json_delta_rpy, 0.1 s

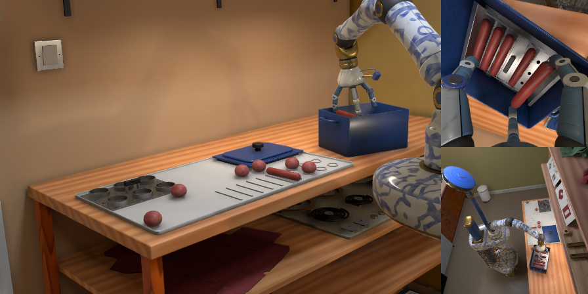R 565 -321 133, -5 -19 -98, 32 93 -20, 133, tips 0 -75 148, 66 34 148, -66 33 148. Base. Camera -552 1283 505, 72 -64 -25, -67 -74 -4

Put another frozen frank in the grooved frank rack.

{"arm": {"position": {"x": -0.2, "y": 0.3, "z": -15.5}, "grip": 0.83}}
